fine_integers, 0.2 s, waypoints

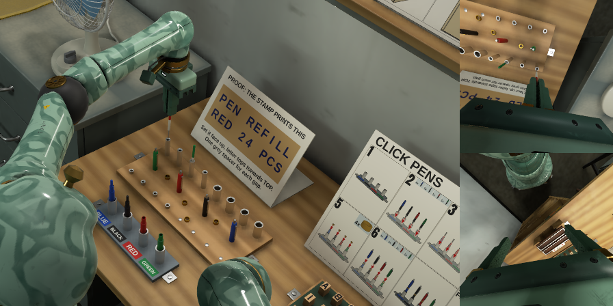R 349 7 243, 0 0 -100, 0 100 0, 110. L 385 715 158, 0 0 -100, -50 87 0, 4. Base. Camera 166 -477 1159, 22 70 -68, 97 -20 10
34890,662,24347,1,31414,-5,11000,38478,71496,15837,8087,-30322,18,377,0,0,0

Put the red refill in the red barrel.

34878,661,24350,1,31409,4,11000,37457,68438,18872,8075,-30276,-100,0,-6,5,5
